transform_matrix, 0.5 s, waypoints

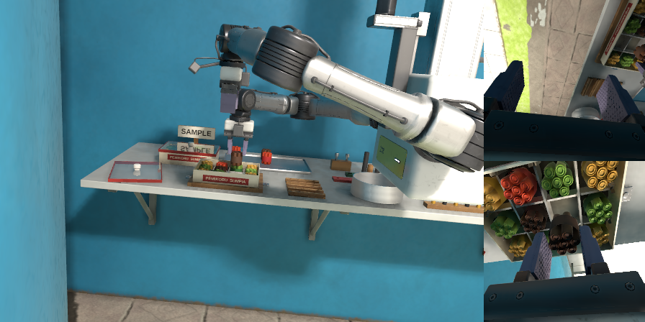R 491 -311 113, 0 0 -100, -100 2 0, 38. L 513 -71 287, 0 0 -100, 0 -100 0, 94. Base. Camera 443 997 407, 2 -97 -24, -100 -4 8
right matrix: -0.016 -1.000 0.000 0.491 -1.000 0.016 0.000 -0.311 0.000 0.000 -1.000 0.113; gripper: 0.038
left matrix: 1.000 0.000 0.001 0.513 0.000 -1.000 0.001 -0.071 0.001 -0.001 -1.000 0.287; gripper: 0.094
base: 0.000 0.000 0.000

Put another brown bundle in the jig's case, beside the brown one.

right matrix: -0.007 -1.000 0.011 0.491 -1.000 0.007 -0.003 -0.311 0.003 -0.011 -1.000 0.095; gripper: 0.036
left matrix: 1.000 0.000 0.000 0.513 0.000 -1.000 0.000 -0.071 0.000 0.000 -1.000 0.286
